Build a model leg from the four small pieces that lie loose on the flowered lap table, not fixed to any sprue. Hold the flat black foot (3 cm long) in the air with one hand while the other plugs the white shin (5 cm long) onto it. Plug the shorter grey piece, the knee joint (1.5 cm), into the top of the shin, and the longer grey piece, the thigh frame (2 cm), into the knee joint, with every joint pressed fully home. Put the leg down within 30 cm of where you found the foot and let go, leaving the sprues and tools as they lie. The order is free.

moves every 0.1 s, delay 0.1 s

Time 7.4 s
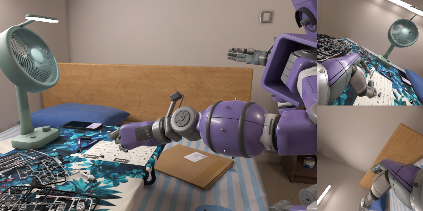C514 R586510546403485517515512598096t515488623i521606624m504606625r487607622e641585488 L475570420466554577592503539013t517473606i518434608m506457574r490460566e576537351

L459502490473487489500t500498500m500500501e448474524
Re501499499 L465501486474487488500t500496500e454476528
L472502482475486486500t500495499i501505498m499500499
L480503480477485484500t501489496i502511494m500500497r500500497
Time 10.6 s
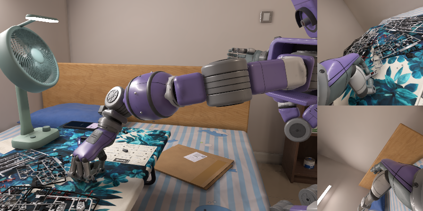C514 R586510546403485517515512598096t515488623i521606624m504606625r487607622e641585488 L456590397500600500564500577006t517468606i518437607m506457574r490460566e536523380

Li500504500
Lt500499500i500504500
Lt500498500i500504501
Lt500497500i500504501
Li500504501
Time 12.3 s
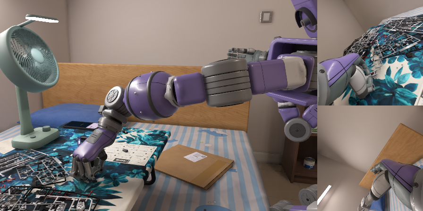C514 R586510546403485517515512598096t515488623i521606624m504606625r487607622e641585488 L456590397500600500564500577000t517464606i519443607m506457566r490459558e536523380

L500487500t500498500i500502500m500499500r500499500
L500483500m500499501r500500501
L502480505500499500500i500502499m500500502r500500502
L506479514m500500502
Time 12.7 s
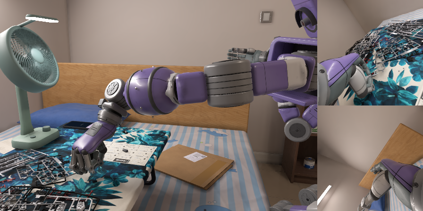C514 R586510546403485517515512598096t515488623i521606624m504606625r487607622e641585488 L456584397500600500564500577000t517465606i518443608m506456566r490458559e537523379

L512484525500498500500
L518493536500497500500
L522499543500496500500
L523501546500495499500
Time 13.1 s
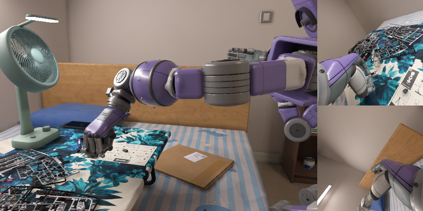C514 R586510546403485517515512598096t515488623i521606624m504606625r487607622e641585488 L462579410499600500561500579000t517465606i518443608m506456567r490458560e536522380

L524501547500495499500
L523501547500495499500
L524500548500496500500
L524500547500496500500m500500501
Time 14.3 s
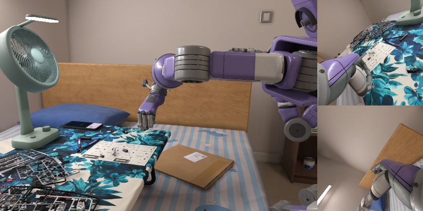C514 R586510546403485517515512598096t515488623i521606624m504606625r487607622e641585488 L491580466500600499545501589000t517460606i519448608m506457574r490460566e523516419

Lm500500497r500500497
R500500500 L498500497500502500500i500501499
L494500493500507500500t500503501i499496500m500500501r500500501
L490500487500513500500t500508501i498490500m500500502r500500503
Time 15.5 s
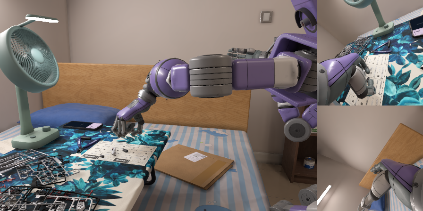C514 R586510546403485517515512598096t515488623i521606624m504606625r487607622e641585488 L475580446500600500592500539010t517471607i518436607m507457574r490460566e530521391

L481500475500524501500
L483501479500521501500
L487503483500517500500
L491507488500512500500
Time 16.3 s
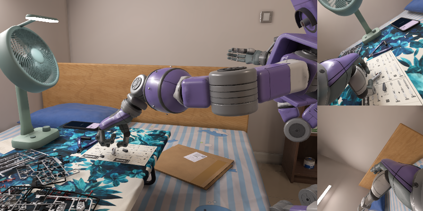C514 R585510546403485517515512598096t515488623i521606624m504606625r487607622e641585488 L465584434500600500600500498010t517471607i518436607m507457574r490460566e539526376

hold
hold
L500506501
L500511501
L500512500
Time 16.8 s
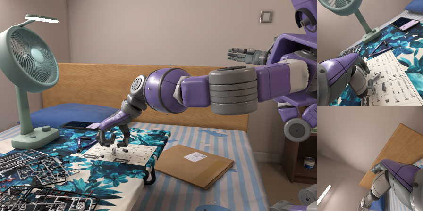C514 R586510546403485517515512598096t515488623i521606624m504606625r487607622e641585488 L465584434500600500600500498010t517471607i518436607m507457574r490460566e539526376

L500510500
L500508500
L500507500
L500505500
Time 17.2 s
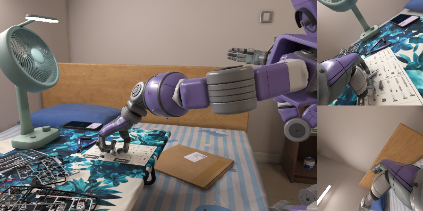C514 R586510546403485517515512598096t515488623i521606624m504606625r487607622e641585488 L465589434500600500600500498010t517471607i518436607m507457574r490460566e538526377

L500503500
L500503500
Li500500501
Lt501500500
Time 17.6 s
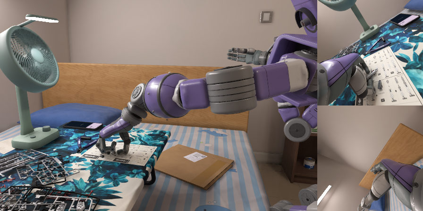C514 R586510546403485517515512598096t515488623i521606624m504606625r487607622e641585488 L465590434500600500600500498010t517471606i518436607m507457574r490460566e538526377

hold
Lt501497500i500502501
Lt500495500i500504501
hold
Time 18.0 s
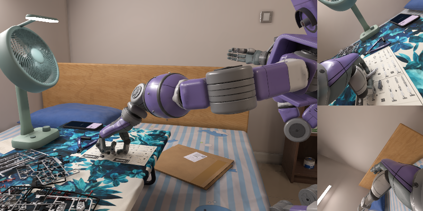C514 R586510546403485517515512598096t515488623i521606624m504606625r487607622e641585488 L465590434500600500600500498009t517471606i518436607m507457574r490460566e538526377

Li501505500
Lt500498500i501505500
hold
Lt500498500i499499500
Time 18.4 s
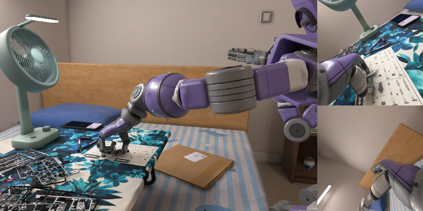C514 R586510546403485517515512598096t515488623i521606624m504606625r487607622e641585488 L465590434499600500600501498003t517466606i518440607m507457574r490460566e538526377

Lt500497500
hold
Lt501497500
hold
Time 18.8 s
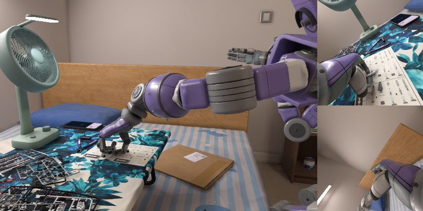C514 R586510546403485517515512598096t515488623i521606624m504606625r487607622e641585488 L465590435500600500600500498002t517465606i518439607m507457574r490460566e538526377

hold
Lt500501499i500501500
Lt501498498i501503499m500500498r500500498
Lm500500497r500500497
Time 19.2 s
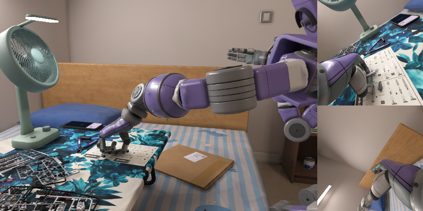C514 R586510546403485517515512598096t515488623i521606624m504606625r487607622e641585488 L465590435500600500600500498001t517464606i518439607m507457574r490460566e538526377

Lm500500497
Lm500500497r500500497
Li500502500m500500497r500500497
Lm500500497
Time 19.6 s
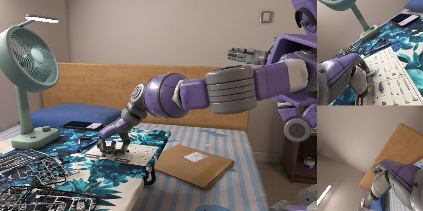C514 R586510546403485517515512598096t515488623i521606624m504606625r487607622e641585488 L465590434500600500600500498000t518464605i519440606m507457570r490460562e538526377

Lm500500497r500500497
L501500499m500500497
L501497499m500500497r500499498
L500494499t500498500m500499498
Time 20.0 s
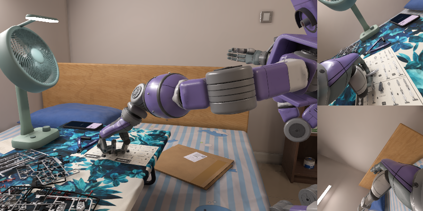C514 R586510546403485517515512598096t515488623i521606624m504606625r487607622e641585488 L465590434500600500600500498000t518463605i519441607m507457567r490460559e538526377

L500491500i500503499m500499498r500499499
L500489500r500499499
L500489500
L500492500t500497499
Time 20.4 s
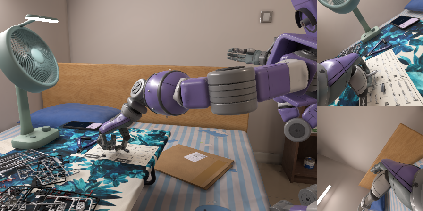C514 R586510546403485517515512598096t515488623i521606624m504606625r487607622e641585488 L465586434500600500600500498000t518464606i518441607m507456564r490458558e539526377

L500495500
hold
hold
hold
L504496506500499500500
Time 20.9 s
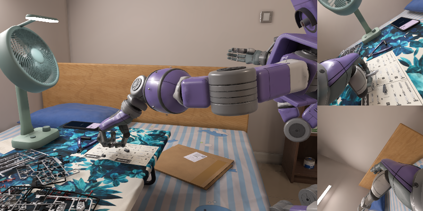C514 R586510546403485517515512598096t515488623i521606624m504606625r487607622e641585488 L465584434500600500600500498000t518463606i518441607m507456564r490458557e539526376

L508492511501497500500
L512494515501491500500
L515498517501485501500
L517500521502480502500
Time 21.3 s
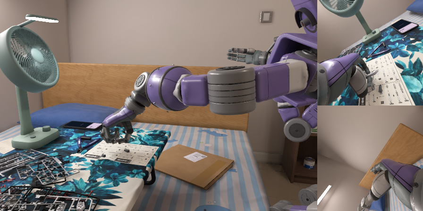C514 R586510546403485517515512598096t515488623i521606624m504606625r487607622e641585488 L468582438500600501600500505000t517463606i518441607m507456564r490458557e538526378

L519501524503476502500
L521501525503474501500
L522501526502473501500
L522501526502474501500
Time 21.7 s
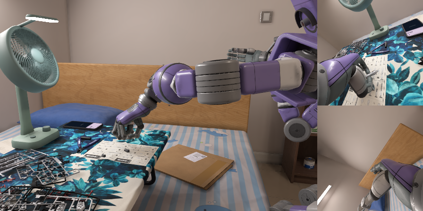C514 R585510546403485517515512598096t515488623i521606624m504606625r487607622e641585488 L476582448496600504593502537000t517463606i518441607m507456564r490458557e532522387

L522501527503474501500
L521501526503474501500e488492541
L521501525503474501500e490496541
L520502524502475501500e493498537
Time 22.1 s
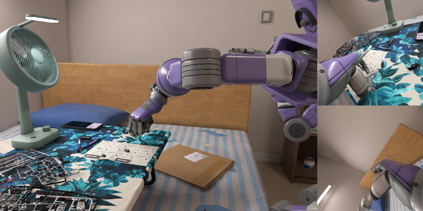C514 R586510546403485517515512598096t515488623i521606624m504606625r487607622e641585488 L485583459492600506572501569000t517463606i518441607m507456564r490458557e526518403

L518502521502479501500e495499535
L513509516502484501500
L507515509501490501500
L503516504
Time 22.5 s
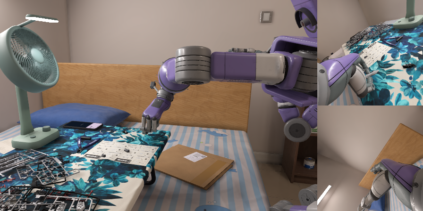C514 R586510546403485517515512598096t515488623i521606624m504606625r487607622e641585488 L493585468489599506547500588000t517463606i518441607m507456564r490458557e523517417

L501513501
L500509500
L500504500
L500502500
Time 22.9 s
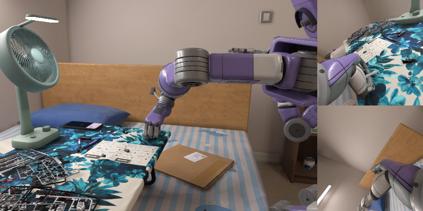C514 R586510546403485517515512598096t515488623i521606624m504606625r487607622e641585488 L493590469488599506544500590000t517463606i518441607m507456564r490458557e523519420

hold
hold
Rm500499500
Ri498500500m500485500r500492501
Ri496500500m500453485r500462496
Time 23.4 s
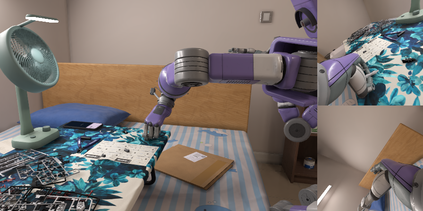C514 R586510546403485517515512598096t515488623i521606624m504606625r487607622e641585488 L493590469488599506544500590000t518463605i518441607m507456564r490458557e523519420

Ri495500500m501444465r502437471
Ri496500500m502456453r502445450
Rm502481463r503470453
Rr501494471
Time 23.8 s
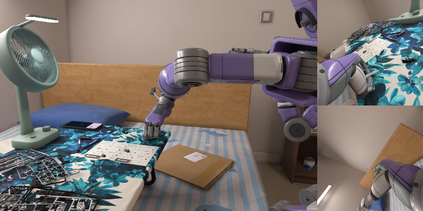C514 R586510546403485517515512598073t515488623i516605624m505546586r489542585e641585488 L493590469488599506544500590000t518463605i518441607m507456564r490458557e523519420

Rm501499493
Rm500499498r500501495
R497504498500499500500t500505501i500490501e506503501 Lt500499500i500501500
R490511493499496502500t500511501i500484501e515509502 Lt500499500i500501500
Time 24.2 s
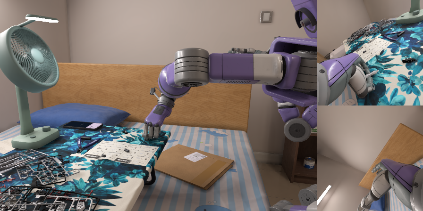C514 R586510546403485517515512598072t515488623i515605624m506544574r490540568e641585488 L493590469488599506544500590000t518463605i518441607m507456564r490458557e523519420

R483519488499493503500t500511501i500484501e525514504 Lt500501500i500499500
R478525485498490503500t500513500i500487500e532516506 Lt500502500i500498500
R475529483498488504500t500513500i500487500e537514510 Lt500503500i500497500
R471532480498487505500t500513500i500488500e540512514 Lt500504502i499497500
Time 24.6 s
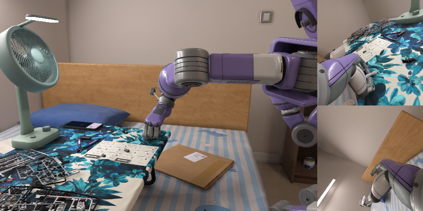C514 R578518540402481507504515599047t515502624i515586625m506543574r490540566e650590489 L493590469488599506544500590002t517464605i518440607m507456564r490458557e523519420

R468536478498486505500t500513500i500495500e539509517 L500500500t500508503i499493501m500501504r500501503
R468537478498486505500t500501500e529505513 L500499500t500510503i499492501m500500506r500501505
R468537478497486505500t500509500i500490499m500500499r500500498e518504503 L500496500t500511503i499495501m500501507r500501506
R468536478497486505500t500499500i500498500m500501500r500500499 L500491500t500508501i500499500m500500506r500501505
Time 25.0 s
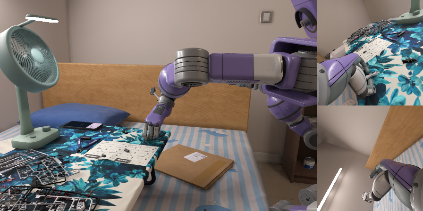C514 R564533530404473488483517597033t515513624i515578625m506543574r490540566e665594495 L494590469488599506544500590012t517471607i517433608m507456569r490459561e523519420

R467536477498486505500t500504500m500501500 L496485503500502499500t500503499r500501504
R467537477498485505500t500506499i500496499m501500500 L489482508499505499500t500498498
R467537477498485505500t500503500i500501500m500499500r500500501 L478484514497509498500t500496499i500501500m500500501
R467536478498486505500 L468489521496514497500
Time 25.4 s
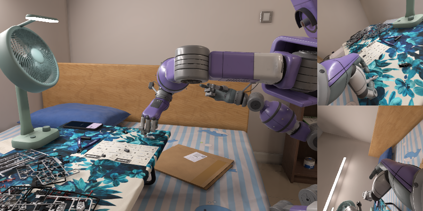C514 R551549519412465469461519590024t515519624i515572625m506544574r490540565e667595493 L490584471490599505549500587016t517476607i517433607m507456573r490460566e523517420

R467535479498487505500 L463492524496517497500
R468535479498487504500 L461493525496518497500
R471531480498487504500m500501500 L464494524496517498500
R475526483498489504500 L469496520496514498500
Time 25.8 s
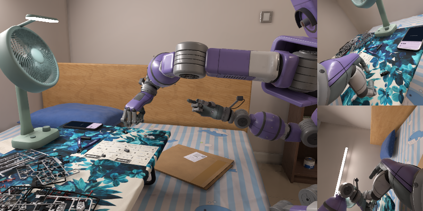C514 R537564509422458454443518580026t515518624i516575625m506543574r490541566e661592498 L475580481496600501568502573013t518473607i517433608m507457574r490460566e524515430

R480521487499492503500 L479502513497510499500
R485516489499494501500 L489509507499505500500
R490510494500496500500e489491509 L496511502
hold
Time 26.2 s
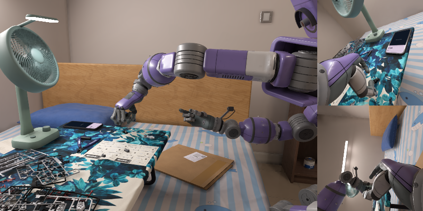C514 R530572503429453447433518573026t515518624i516575625m506544574r490541566e653587502 L467582485498600498576503564013t518473607i517433608m507457574r490460566e525516439

R499501500
R500500499500500500500
R500500500 L500500500
hold
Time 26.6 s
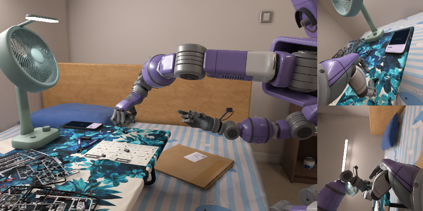C514 R529572503430453446433517572026t515518624i516575625m506544574r490541566e652586503 L467583485497600498576503565013t518473607i517433608m507457574r490460566e525516439

L501503499
L502509497
L502512497
L502513499
L501512500
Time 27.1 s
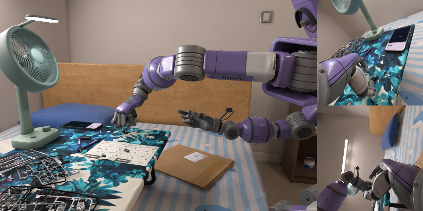C514 R529572503430454446433517572026t515518624i516575625m506544574r490541566e652586503 L468586485497600498576503564013t518473607i517433608m507457574r490460566e525517439

L500510500
L500508500e500507500
L500506500
hold
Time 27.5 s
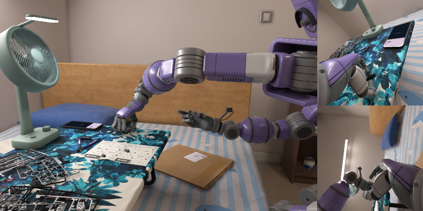C514 R529572503430454446433517572026t515518624i516575625m506544574r490541566e652586503 L468590485497600498576503564013t517473606i517433608m507457574r490460566e525520439

L500504499
Li500502499
Lt500498500i501504499m500500497r500500497
hold
Lt500498500m500500497r500500497
L499503499t500498500i500502500m500500497r500500497
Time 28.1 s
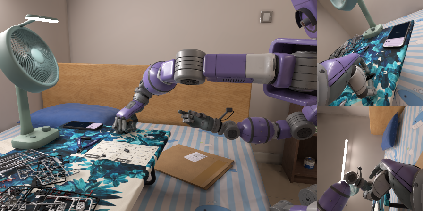C514 R529572503430453446433517572026t515518624i516575625m506544574r490541566e652586503 L468590485497600498576503565010t517472605i518436607m507457571r490460564e525520439

Lt500498500i500502500m500500497r500500497
Lt500498501m500500497
Li500502500m500500497r500499498
Lt500498501m500499498
